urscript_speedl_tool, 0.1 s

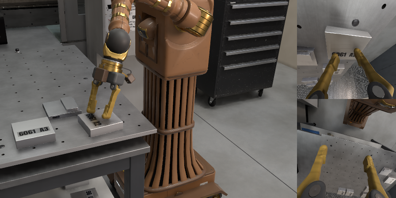R -247 219 1549, 0 100 0, 44 0 -90, 100. L -130 462 887, -24 90 -36, 83 0 -56, 42. Camera 511, 1 43 90, 100 -3 0

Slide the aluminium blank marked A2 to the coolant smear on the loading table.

speedl(in_tool([0.000, 0.000, 0.000, 0.00, 0.00, 0.00]), a=5) # right
rq_move(0) # right
speedl(in_tool([0.011, -0.004, 0.027, 0.00, 0.00, 0.00]), a=5) # left
rq_move(147) # left
